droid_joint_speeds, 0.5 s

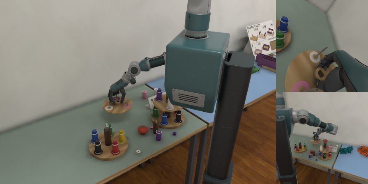R joints 25 61 -48 92 69 -37 -11, 517 -289 114, 0 -1 -100, 86 51 -1, 28, tips 15 25 124, 24 68 125, 7 68 125, -9 41 58, -21 40 52. Torso joints 868. Base. Camera -110 793 885, 36 -79 -50, -91 -41 -1

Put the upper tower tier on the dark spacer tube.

[-0.10, -0.20, 0.15, 0.78, -1.11, -0.74, 1.48, 0.86, 0.000, 0.000, 0.000, 0.000, 0.000, 0.000, 0.000, -0.002, -0.002, -0.002, 0.001, -0.001, -0.001, 0.002, -0.001, 0.000, 0.000, 0.000, 0.000]
